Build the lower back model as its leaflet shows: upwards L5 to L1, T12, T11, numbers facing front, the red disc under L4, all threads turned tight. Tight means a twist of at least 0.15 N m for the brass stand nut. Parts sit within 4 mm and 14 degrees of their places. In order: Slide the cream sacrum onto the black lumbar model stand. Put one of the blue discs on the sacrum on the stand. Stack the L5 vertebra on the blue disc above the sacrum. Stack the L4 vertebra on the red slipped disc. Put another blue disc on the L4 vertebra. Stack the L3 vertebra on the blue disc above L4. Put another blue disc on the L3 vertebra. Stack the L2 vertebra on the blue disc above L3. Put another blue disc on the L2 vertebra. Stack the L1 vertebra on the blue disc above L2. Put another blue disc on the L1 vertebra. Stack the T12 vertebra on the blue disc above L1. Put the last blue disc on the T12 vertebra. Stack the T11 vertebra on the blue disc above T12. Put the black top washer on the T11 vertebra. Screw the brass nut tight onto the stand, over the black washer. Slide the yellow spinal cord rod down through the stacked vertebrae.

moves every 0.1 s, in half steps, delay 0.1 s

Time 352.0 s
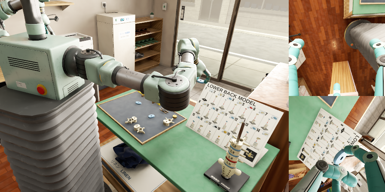C529 R574602473542580543557440557041t500528602i526511649m474513649e525571384 L357579551500600500594500466142t500582647i571459647m429459647e293549543

R576464336498504499500
R569468333
R558478327500504500500e452514452
R550482321e457520459
R544488320501504498500
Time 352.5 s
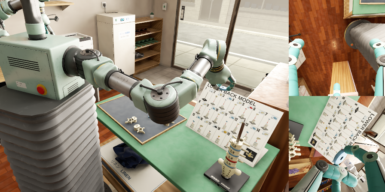C529 R589595442543580542558440555041t500528602i526511649m474513649e516574372 L357579551500600500594500466142t500582647i571459647m429459647e293549543

R538492326
R534500340
R524514374498504499500
R516526413e490520494
R507532450
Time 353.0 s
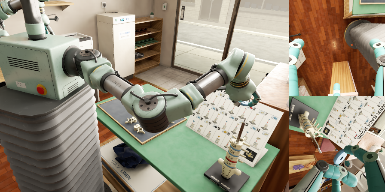C529 R596595410544580542558439554041t500528602i526511649m474513649e509577367 L357579551500600500594500466142t500582647i571459647m429459647e293549543

R503530476
R499520490
hold
hold
hold
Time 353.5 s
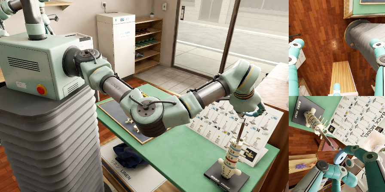C529 R598600404545580540559440554041t500528602i526511649m474513649e508580366 L357579552500600500594500466142t500582647i571459647m429459647e293549543

hold
R497498501
R498502499502500501500
R498506499
R497508498503500502500
R497510498
